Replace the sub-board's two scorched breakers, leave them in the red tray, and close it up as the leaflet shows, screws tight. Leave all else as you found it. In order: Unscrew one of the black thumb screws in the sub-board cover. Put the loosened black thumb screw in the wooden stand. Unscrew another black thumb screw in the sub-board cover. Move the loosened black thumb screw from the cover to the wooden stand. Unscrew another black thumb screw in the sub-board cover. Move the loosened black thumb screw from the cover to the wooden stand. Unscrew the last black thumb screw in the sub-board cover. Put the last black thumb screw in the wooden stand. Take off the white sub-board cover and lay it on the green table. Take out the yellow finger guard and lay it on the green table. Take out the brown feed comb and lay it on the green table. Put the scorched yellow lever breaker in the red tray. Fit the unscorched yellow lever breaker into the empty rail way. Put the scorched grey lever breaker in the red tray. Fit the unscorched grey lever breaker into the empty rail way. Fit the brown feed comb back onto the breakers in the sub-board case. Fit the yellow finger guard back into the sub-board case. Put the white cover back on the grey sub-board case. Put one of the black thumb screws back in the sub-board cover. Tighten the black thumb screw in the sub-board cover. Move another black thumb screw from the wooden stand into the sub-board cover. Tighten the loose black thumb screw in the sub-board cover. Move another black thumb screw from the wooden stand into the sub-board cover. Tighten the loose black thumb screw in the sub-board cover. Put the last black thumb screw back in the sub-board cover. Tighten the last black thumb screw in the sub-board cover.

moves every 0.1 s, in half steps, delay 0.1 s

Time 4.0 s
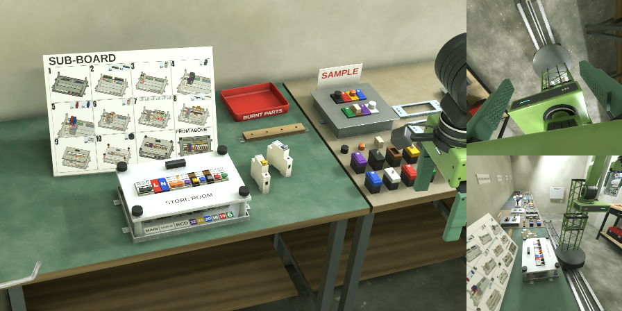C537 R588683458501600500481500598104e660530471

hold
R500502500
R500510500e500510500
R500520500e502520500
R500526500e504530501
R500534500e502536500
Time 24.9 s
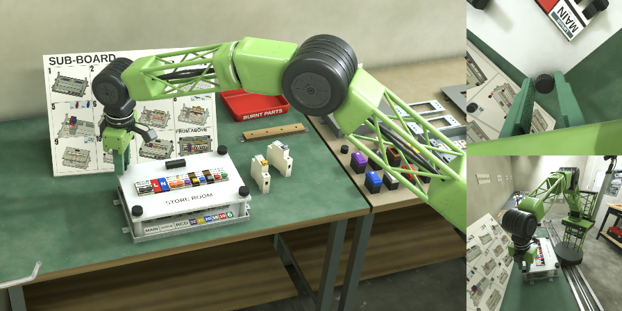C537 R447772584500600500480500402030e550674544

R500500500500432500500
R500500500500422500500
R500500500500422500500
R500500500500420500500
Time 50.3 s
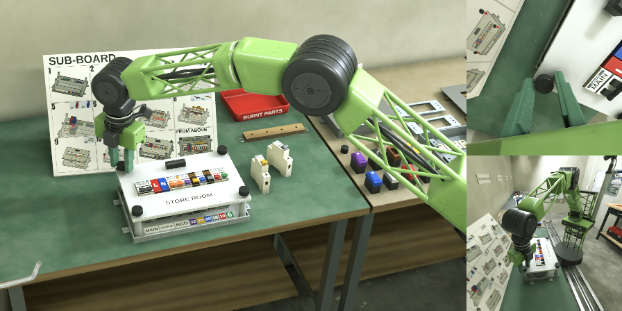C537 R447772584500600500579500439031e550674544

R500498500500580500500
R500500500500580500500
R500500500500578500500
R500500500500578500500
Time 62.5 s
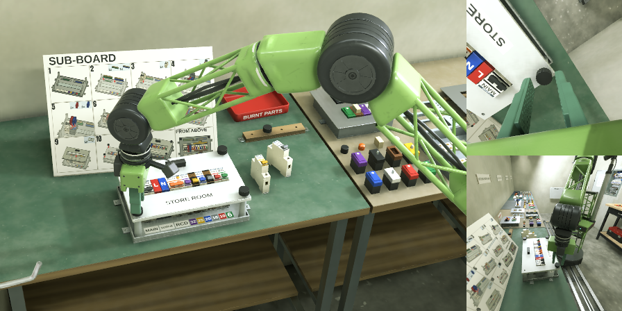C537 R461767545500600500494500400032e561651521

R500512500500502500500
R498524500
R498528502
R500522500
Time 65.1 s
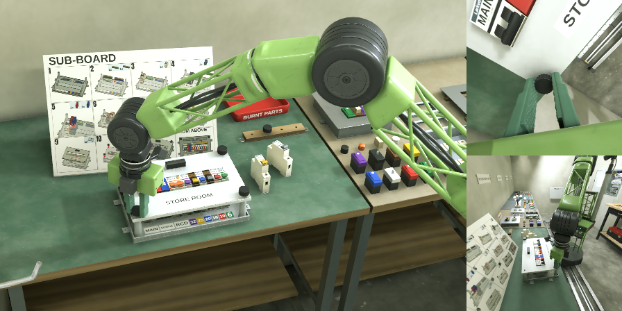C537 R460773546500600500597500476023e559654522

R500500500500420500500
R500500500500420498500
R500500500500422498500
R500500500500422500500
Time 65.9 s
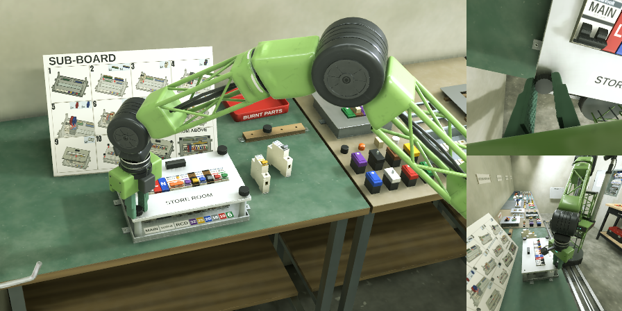C537 R460773546500600500556500583023e559653522

R500500500502422500500
R500500500502422500500
R500500500500420500500
R500500500502420500500
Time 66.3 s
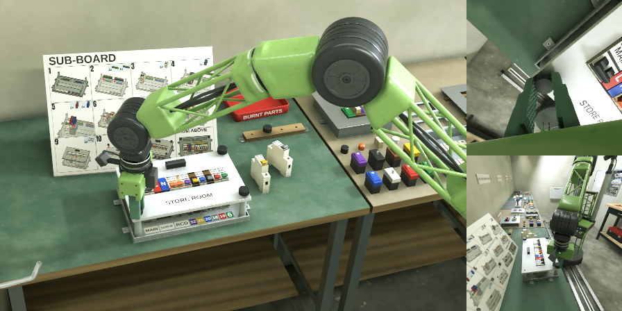C537 R460773546500600500499500600023e559653522

R500500500502422500500
R500500500500422500500
R500500500502420500500
R500500500502420500500
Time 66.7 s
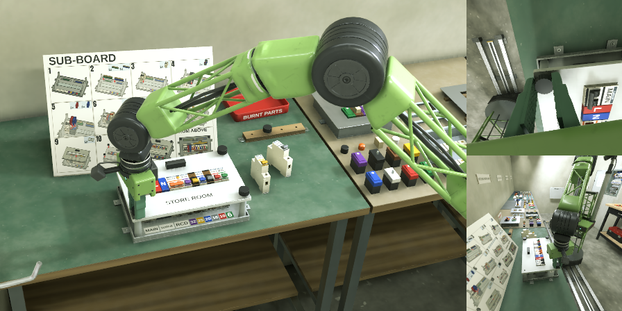C537 R460773546500600500441500581023e559653522

R500500500502422500500
R500500500502422500500
R500500500502420500500
R500500500502420500500
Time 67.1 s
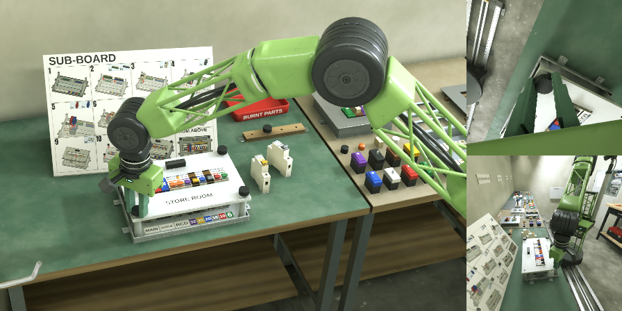C537 R460773546500600500406500533023e559653522

R500500500500422500500
R500500500500422500500
R500500500500420500500
R500500500500420500500
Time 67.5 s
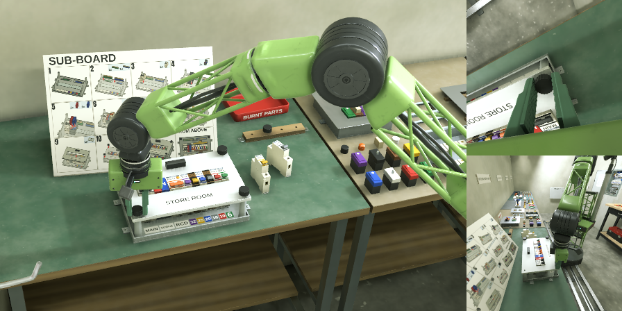C537 R460773546500600500404500473023e559654522

R500500500500422500500
R500500500500422500500
R500500500500422500500
R500500500500426500510
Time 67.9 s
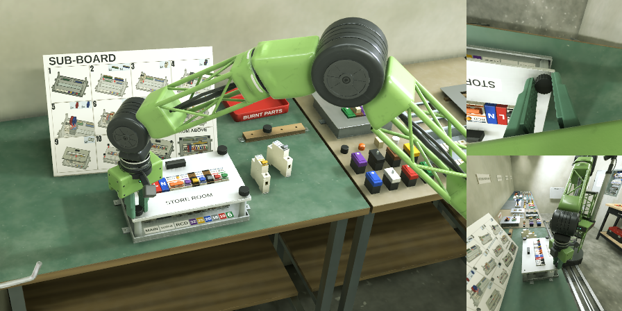C537 R460773546500600500437500423023e559654522

R500500500500454500508
hold
hold
hold
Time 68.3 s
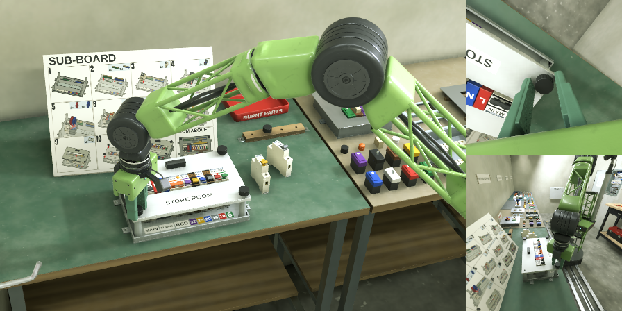C537 R460773546500600500460500408031e559654522

hold
R500500500500534500500
R500500500500568500500
R500500500500578500500
R500500500500578500500
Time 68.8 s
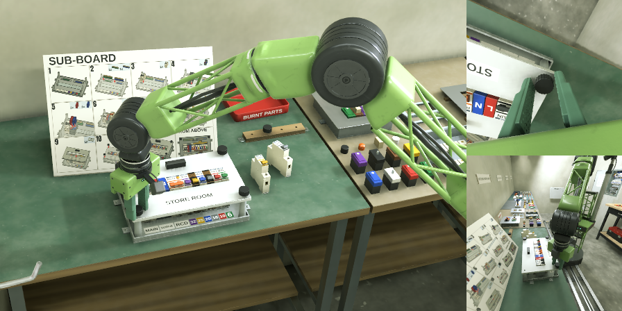C537 R460773546500600500432500426031e559654522

R500500500500578500500
R500500500500578500500
R500500500500580500500
R500500500500580500500
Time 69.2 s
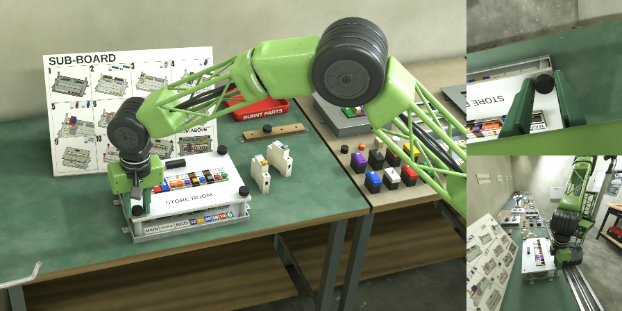C537 R460773546500600500402500478031e559654522

R500500500500578500500
R500500500500578500500
R500500500500580500500
R500500500500580500500
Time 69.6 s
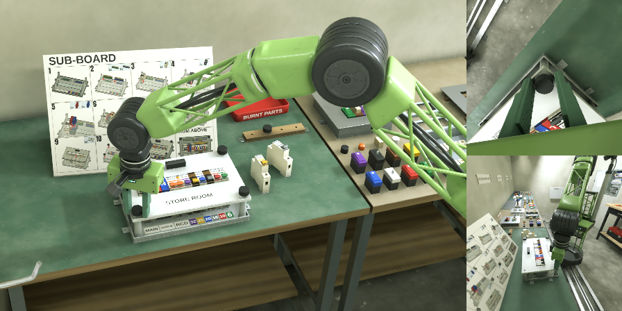C537 R460773546500600500407500538031e559653522

R500500500500578500500
R500500500500578500500
R500500500500578500500
R500500500500578500500
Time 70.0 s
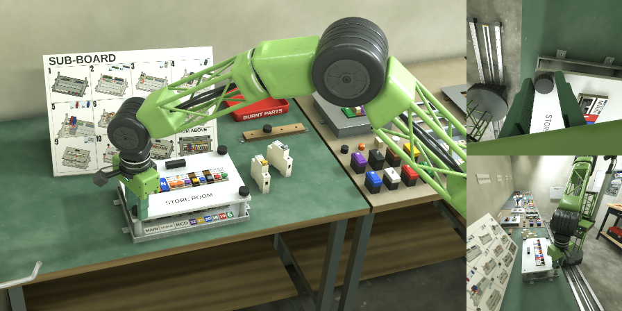C537 R460773546500600500446500584031e559653522

R500500500500580500500
R500500500500580500500
R500500500500578500500
R500500500500578500500
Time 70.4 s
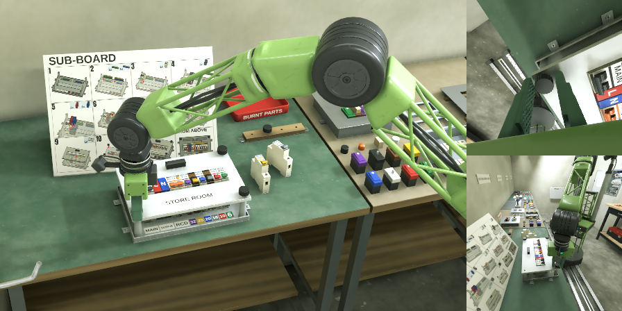C537 R460773546500600500496500600031e559653522

R500500500500578500500
R500500500500580500500
R500500500500580500500
R500500500500578500500
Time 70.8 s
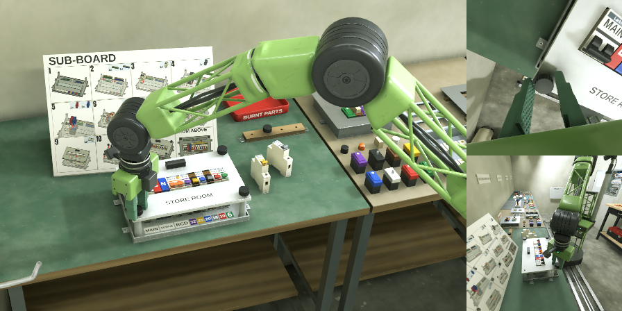C537 R460773546500600500554500584031e559653522

R500500500500578500500
R500500500500578500500
R500500500500578500500
R500500500500580500500
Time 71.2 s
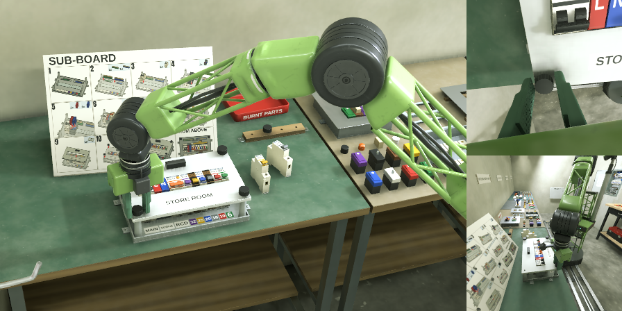C537 R460773546500600500595500531031e559654522

R500500500500580500500
R500500500500578500500
R500500500500578500500
R500500500500580500500
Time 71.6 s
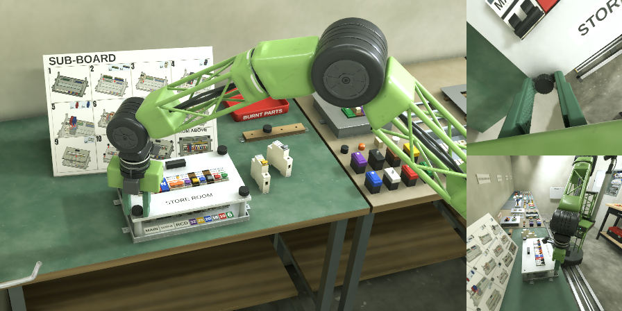C537 R460773546501600500596499471031e559654522

R500500500500580500500
R500500500500578500500
R500500500500578500500
R500500500502578500500
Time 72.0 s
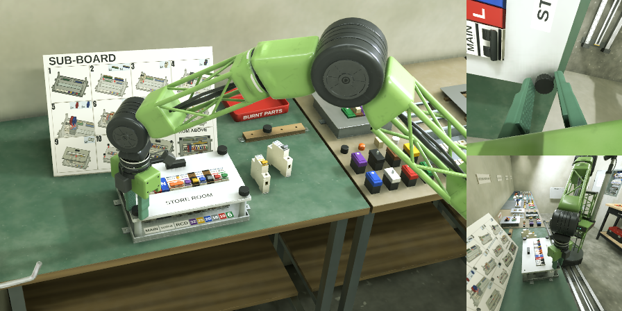C537 R460773546501600499562499422031e559654522

R500500500502578500500
R500500500500580502500
R500500500500574502500
R500500500500544500500
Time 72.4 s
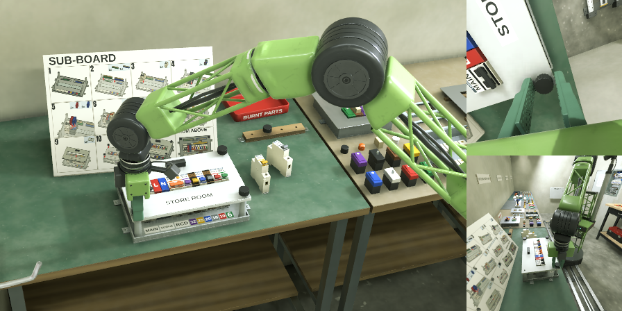C537 R461773546500600500506500400031e559653522

R500500500500514500500
R500500500500502500500
hold
R500502500500494500479
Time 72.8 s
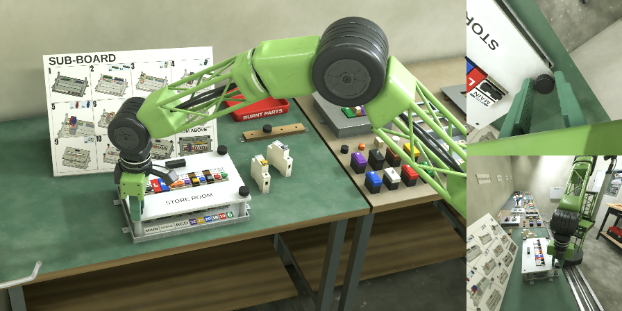C537 R461772546500600500493500400031e559653522

R500502500500466500500
R500500500500436500500
R500498500500424500500
R500498500500422500500
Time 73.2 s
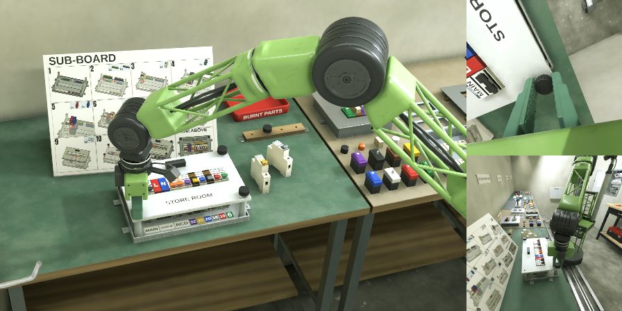C537 R461773546500600500526500403023e559653522

R500498500500420500500
R500498500500420498500
R500498500500422498500
R500498500500422500500
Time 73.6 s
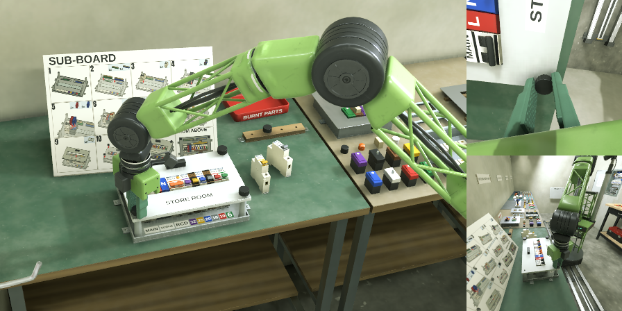C537 R461773546500600500577500436022e559654522

R500498500500420500500
R500498500500420500500
R500498498500422500500
R500498498500422500500
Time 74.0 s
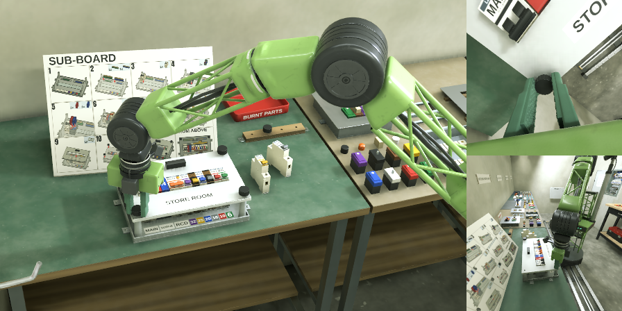C537 R460773546500600500600500491022e559654522

R500498500500420500500
R500498500500420500500
R500498500500422500500
R500498498500422500500
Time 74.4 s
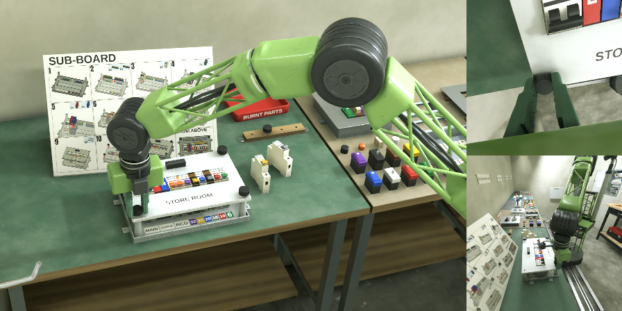C537 R460773546500600500590500543022e559654522

R500498498500420500500
R500498500500420500500
R502498500500422500500
R502498500500422500500
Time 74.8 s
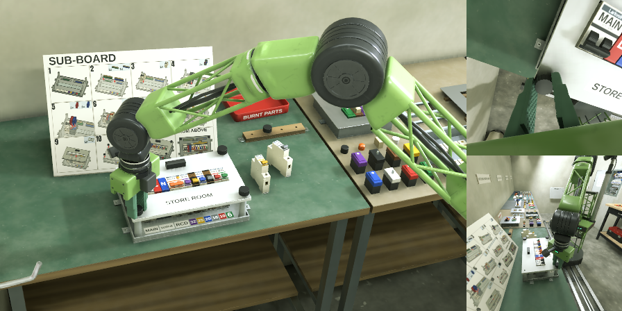C537 R460773546500600500543500591022e559654522

R500498498500420500500
R500498498500420500500
R502498500500422500500
R502498500500422500500
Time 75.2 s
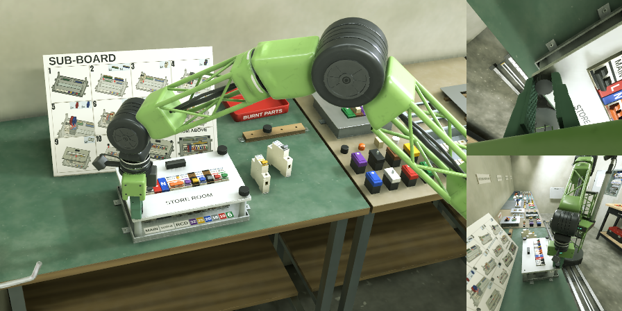C537 R460773546500600500483499599022e559653522

R502498500500422500500
R502498500500420500500
R502498500500420498500
R502498500500422498500
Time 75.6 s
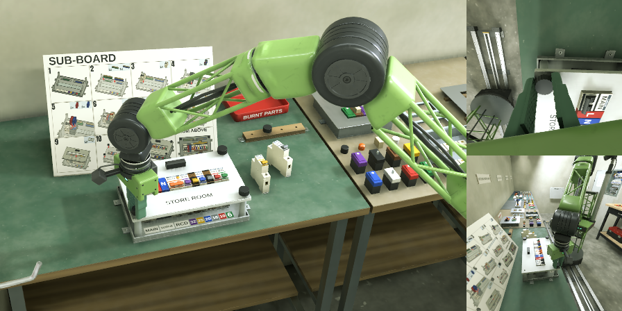C537 R460773546499600500430499571022e559653522

R502498500500422498500
R502498500500420498500
R500498500500420498500
R500498500500422500500
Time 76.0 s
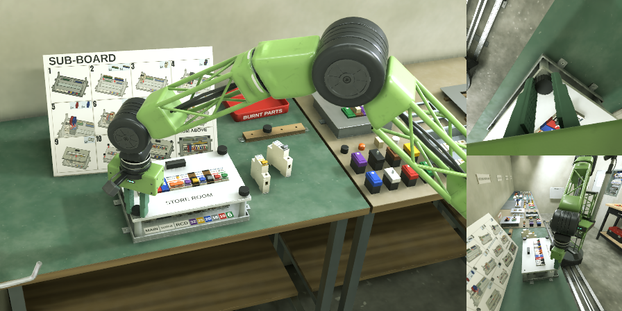C537 R460773545499600500402499518022e559653522

R500498500500422500500
R500498500500422498500
R500498500500420498500
R500498500500420500500
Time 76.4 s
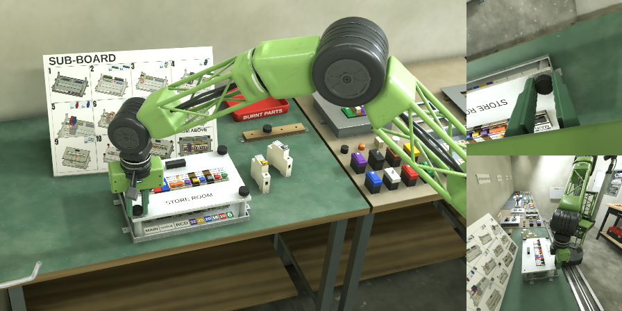C537 R460773545500600500409500459022e559653522

R500498502500422500500
R500498500500422498500
R500498500500426500510
R500498500500454500508
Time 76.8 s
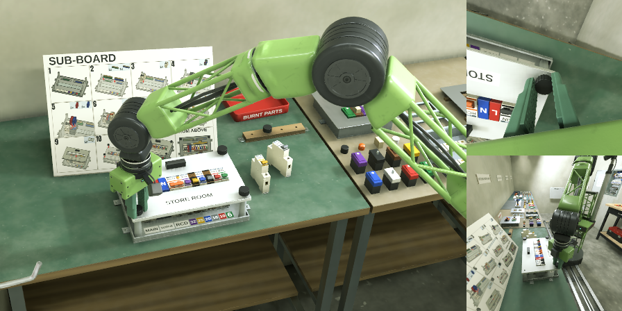C537 R461773545500600499442499418022e559653522

hold
hold
hold
hold
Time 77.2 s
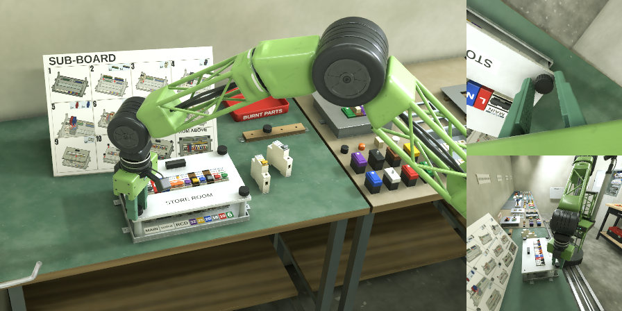C537 R460772545500600499460499408031e559653522

R500500500500534500500
R500500500500568500500
R500500500500578500500
R500500500500578500500
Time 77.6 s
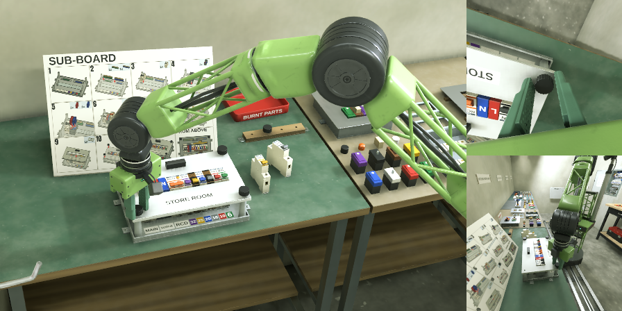C537 R460772545500600500427499432031e559653522

R500500500500578500500
R500500500500580500500
R500500500500580500500
R500500500500578500500
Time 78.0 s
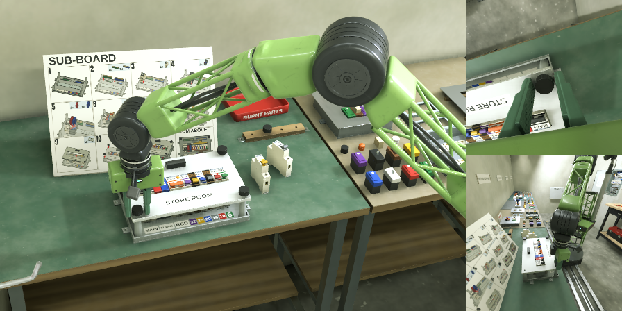C537 R461772546500600500401500486031e559653522

R500500500500578500500
R500500500500580500500
R500500500500580500500
R500500500500578500500
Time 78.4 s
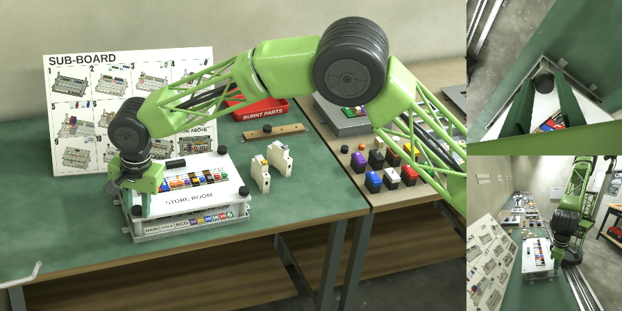C537 R461772546500600500411500545031e559653522

R500500500500578500500
R500500500500578500500
R500500500500578500500
R500500500500580500500
